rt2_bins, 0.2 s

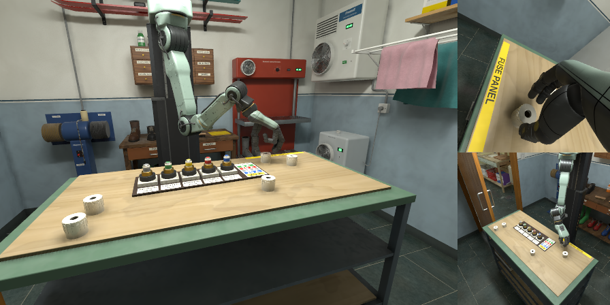R 455 308 69, 0 0 -100, 37 93 0, 51, tips 19 21 149, 30 91 150, 8 92 150, -13 48 80. Base. Camera 1236 -121 300, -91 31 -27, 32 95 -2

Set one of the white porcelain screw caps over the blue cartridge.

0 128 128 119 128 128 128 149 128 128 128 128 127 128 128 126 128 128 128 128 128 128 128
